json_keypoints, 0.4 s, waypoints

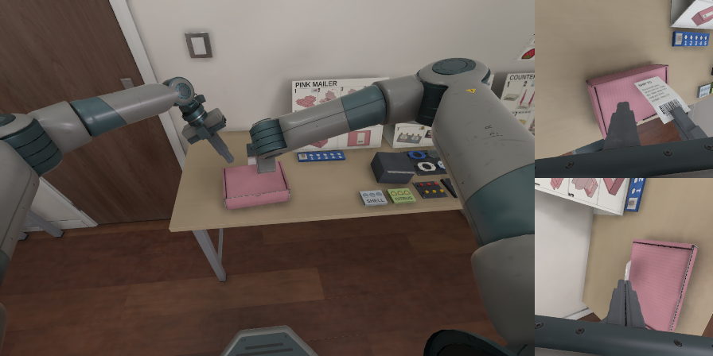R 662 -27 178, 64 6 -77, -76 -7 -64, 0. L 690 76 149, -10 -43 -90, 8 -90 43, 0. Base. Head -5 48. Camera 136 -6 659, 66 -6 -75, -9 -100 0
{"right": {"points": [585.0, -34.0, 269.9, 669.4, -26.4, 184.4, 654.1, -27.8, 171.5]}, "left": {"points": [702.1, 127.8, 256.9, 690.9, 66.9, 153.6, 689.4, 85.0, 145.1]}, "base": [0.0, 0.0, 0.000], "head": [-0.089, 0.839]}

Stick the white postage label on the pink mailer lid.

{"right": {"points": [583.9, -35.0, 260.9, 668.5, -26.7, 175.6, 653.3, -28.1, 162.7]}, "left": {"points": [702.0, 127.6, 257.1, 690.9, 66.0, 154.2, 689.2, 85.4, 145.0]}, "base": [-0.1, 0.0, 0.000]}
